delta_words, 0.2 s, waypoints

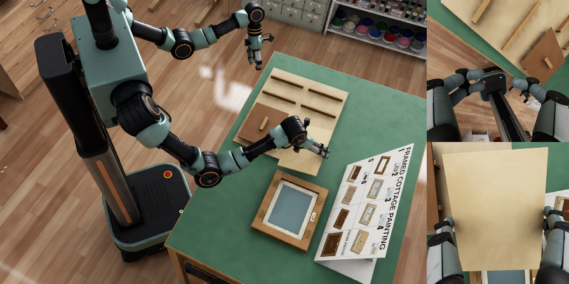R 326 1256 788, 36 90 25, 87 -22 -45, 126, tips 0 -83 141, 12 81 142, -12 82 141. L 158 1227 1189, 6 94 -33, 18 -34 -92, 41, tips 0 30 129, 12 -29 131, -12 -29 131. Base. Camera 2153, -2 84 55, 100 2 0

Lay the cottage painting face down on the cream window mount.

R left 15 up 7 near 50 tipright 4t500509504i500493503m500493503 L right 0 open 1t500500500i500500500m500500500 B500500500
